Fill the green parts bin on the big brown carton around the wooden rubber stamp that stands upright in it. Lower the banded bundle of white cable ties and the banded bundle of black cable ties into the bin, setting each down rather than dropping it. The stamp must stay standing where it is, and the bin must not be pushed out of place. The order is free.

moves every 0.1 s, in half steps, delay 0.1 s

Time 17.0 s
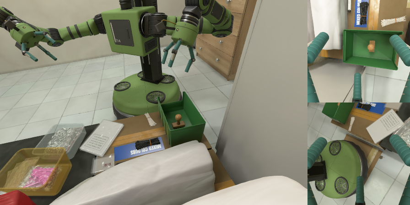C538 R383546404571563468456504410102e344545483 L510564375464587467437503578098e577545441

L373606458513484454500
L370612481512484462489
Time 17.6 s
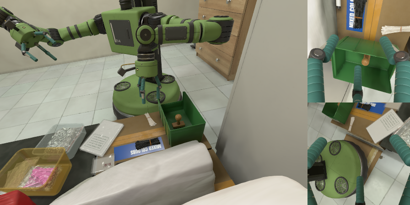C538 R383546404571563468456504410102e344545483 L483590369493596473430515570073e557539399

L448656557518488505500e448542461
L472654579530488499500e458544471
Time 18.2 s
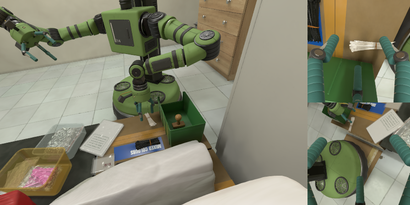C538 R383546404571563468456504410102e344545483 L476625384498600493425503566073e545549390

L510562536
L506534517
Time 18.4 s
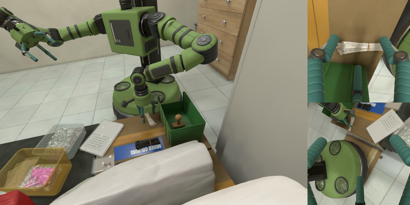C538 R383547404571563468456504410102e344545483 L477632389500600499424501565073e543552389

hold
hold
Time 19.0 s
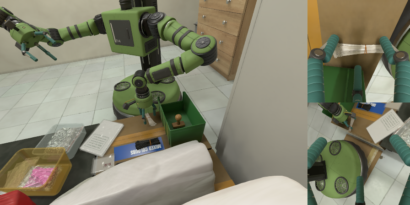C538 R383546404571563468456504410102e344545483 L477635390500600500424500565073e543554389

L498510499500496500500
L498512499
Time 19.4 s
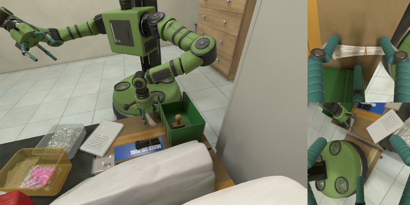C538 R383546404571563468456504410102e344545483 L477636390500600500423500564073e542554389

L500516500
L500516500
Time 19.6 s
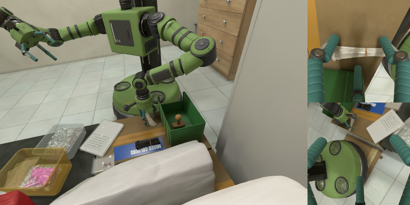C538 R383546404571563468456504410102e344545483 L477638390500600500423500564073e542555389

L500516500
L500516500
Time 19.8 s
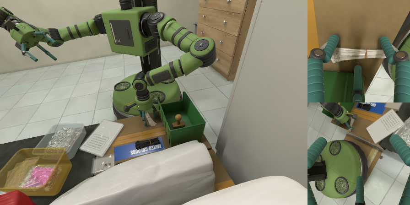C538 R383546404571563468456504410102e344545483 L477639390500600500423500564073e542555389

L500516500
L500516500
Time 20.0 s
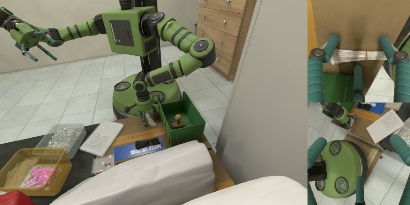C538 R383546404571563468456504410102e344545483 L477640390500600500423500564073e541556389

L500516500
L500500500
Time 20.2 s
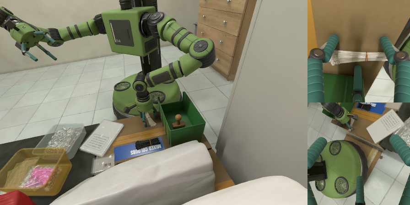C538 R383546404571563468456504410102e344545483 L477640390500600500423500564074e541556389

hold
hold
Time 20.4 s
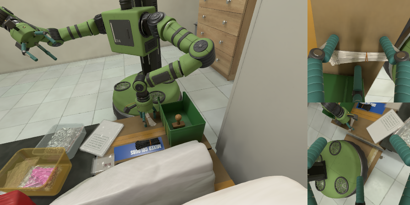C538 R383546404571563468456504410102e344545483 L477640390500600500423500564073e541556389

hold
hold
hold
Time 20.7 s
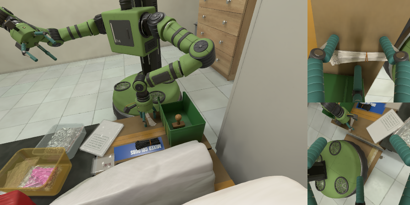C538 R383546404571563468456504410102e344545483 L477640390500600500423500564073e541556389

L500498500500500500477
L500496500500500500460
L500496500500500500460
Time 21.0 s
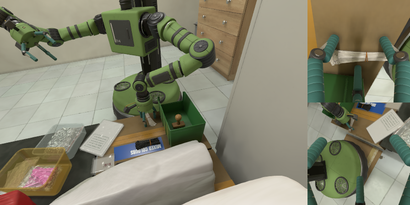C538 R383546404571563468456504410102e344545483 L477640390500600500423500564072e541556389

L502500501500500500460
L502504501500500500463
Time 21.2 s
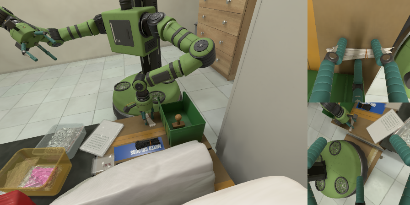C538 R383546404571563468456504410102e344545483 L477639390500600500423500564037e541556389

hold
hold
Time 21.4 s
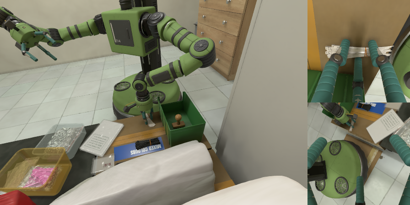C538 R383546404571563468456504410102e344545483 L477639390500600500423500564036e542556389

hold
hold
L499476497499502502500
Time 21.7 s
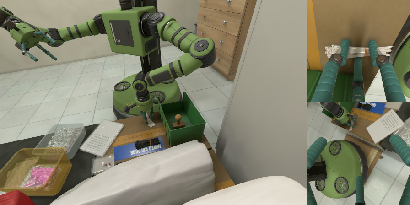C538 R383546404571563468456504410102e344545483 L477639390500600500423500564036e542556389

L495448492495506502500
L485408471483524506500
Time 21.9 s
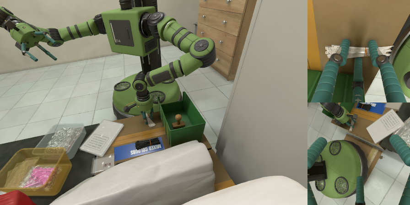C538 R383546404571563468456504410102e344545483 L477639390500600500423500564036e542555389

L478380451467542509500
L479366430457564507500
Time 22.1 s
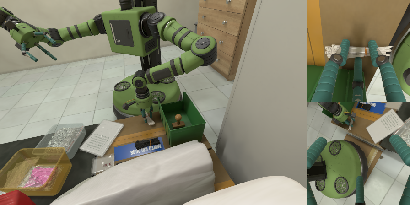C538 R383546404571563468456504410102e344545483 L477634389499600497425501566036e543553389

L492362420454578502500
L524366421463590490500
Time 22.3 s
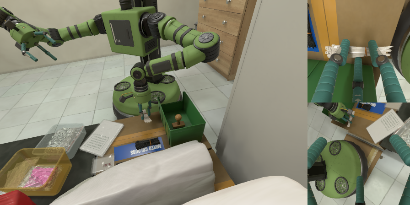C538 R383546404571563468456504410102e344545483 L475623384495599487435506576036e545550390

L555372429474596479500
L589386440482598468500
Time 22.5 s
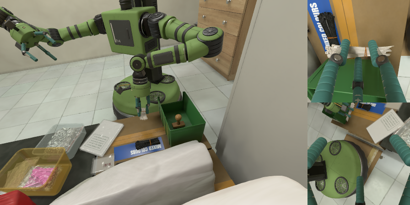C538 R383546404571563468456504410102e344545483 L475613378492597477454516587036e549546392

L615404450486598463500
L633426461490598458500
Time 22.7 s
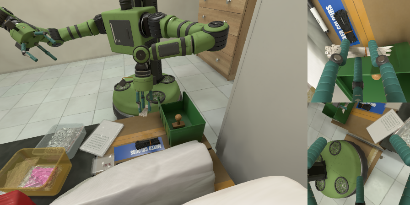C538 R383546404571563468456504410102e344545483 L480603373492596474479524595036e554542396

L640448470495598457500
L636474479508598462500
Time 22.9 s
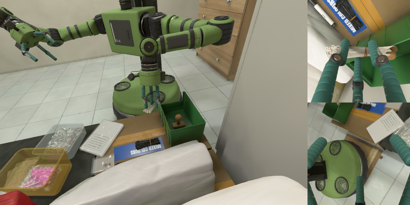C538 R383546404571563468456504410102e344545483 L490597369495596472507528596036e560540403

L625498486523594468500e543492566
L609528484538586478500e523500536
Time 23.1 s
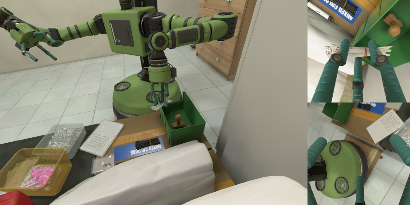C538 R383546404571563468456504410102e344545483 L501594367499596473534526590036e566538410

L591554479547574490500
L568566479540552496500
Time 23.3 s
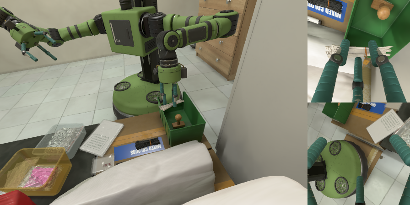C538 R383546404571563468456504410102e344545483 L510594366501598481556515581036e568538414

L545564483528532500500
L525544490
